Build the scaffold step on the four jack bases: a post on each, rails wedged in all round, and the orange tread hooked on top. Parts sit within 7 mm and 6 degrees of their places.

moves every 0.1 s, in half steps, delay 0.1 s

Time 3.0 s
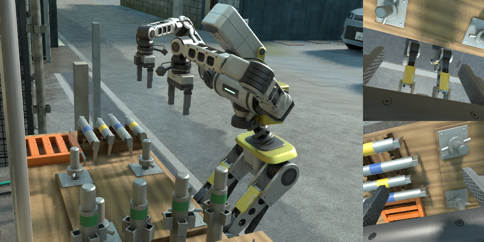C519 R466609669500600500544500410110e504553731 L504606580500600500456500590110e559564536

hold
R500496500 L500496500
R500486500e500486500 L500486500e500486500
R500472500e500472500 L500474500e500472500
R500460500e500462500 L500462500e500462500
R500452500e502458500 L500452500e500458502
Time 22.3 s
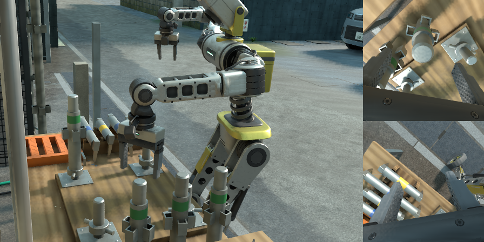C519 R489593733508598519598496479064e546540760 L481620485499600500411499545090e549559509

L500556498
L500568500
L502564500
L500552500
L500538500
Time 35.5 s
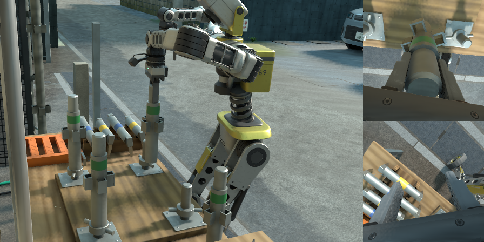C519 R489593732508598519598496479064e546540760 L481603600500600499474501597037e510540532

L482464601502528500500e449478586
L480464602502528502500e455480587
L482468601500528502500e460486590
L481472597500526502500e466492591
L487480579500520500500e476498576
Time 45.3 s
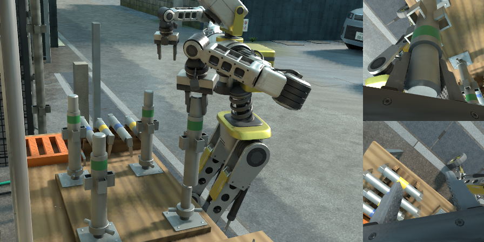C519 R489593732508598519598496479064e545540760 L518595546509597524406500533038e578565510

L495494509
hold
L500492498500500500500
L500494498
L502508498
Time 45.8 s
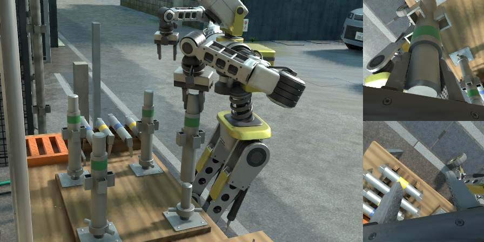C519 R489593732508598519598496479064e545540760 L516595549509597524406500535038e574564509

L502524500
L502536500
L500544500
L500560500
L500570500
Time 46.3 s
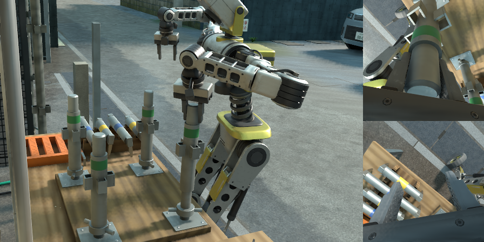C519 R489593732508598519598496479064e546540760 L516606549509597524406500535038e577565510

L500564500
L500546500e498506502
L500528502e498506500
L500514500e498502502
L500502500500502500500e498498500
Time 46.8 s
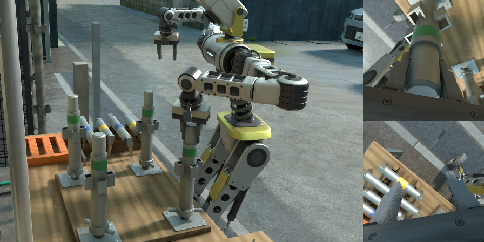C519 R489593732508598519598496479064e546540760 L516621549509597524406500535038e579566510

Le498500502
hold
hold
L500506500500500500532
L500504500
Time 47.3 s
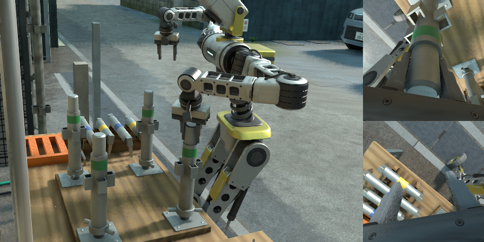C519 R489593733508598519598496479064e545540760 L516621549509597524407500536039e578566510

L500500500
L500494500
L500486502
L500472500
L502450500
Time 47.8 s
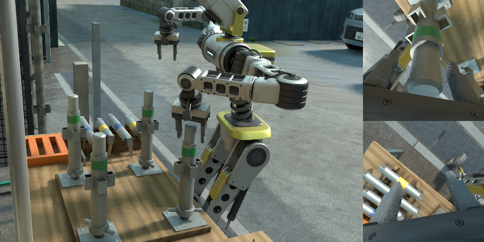C519 R489593732508598519598496479064e545540760 L516619549509597524407500536070e578566510

L500430500
L500418500
L500418500
L500434500
L500452500
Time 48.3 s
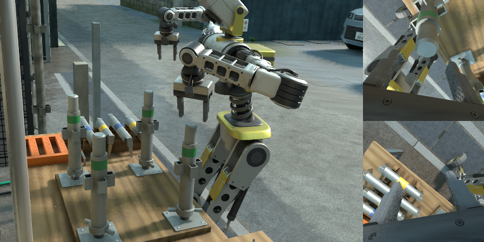C519 R489593733508598519598496479064e545540760 L516600549509597524407500536070e577565510

L500476500
hold
L500500500
hold
hold
